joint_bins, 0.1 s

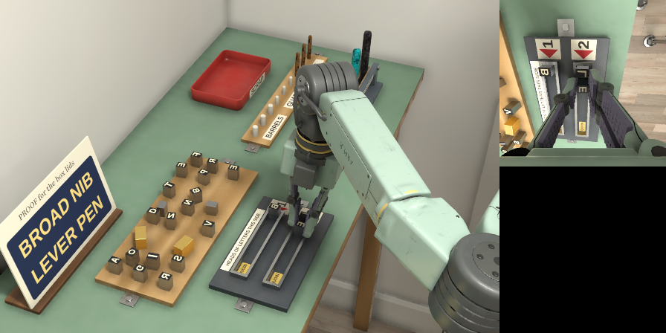R joints -60 92 78 136 83 93 41, 566 -56 843, 8 -4 -100, -88 47 -9, 16. Torso joints 601. Base. Camera 753 870 1685, -9 -78 -62, -99 10 1

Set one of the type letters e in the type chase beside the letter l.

128 128 128 128 128 128 128 28 128 128 128 128
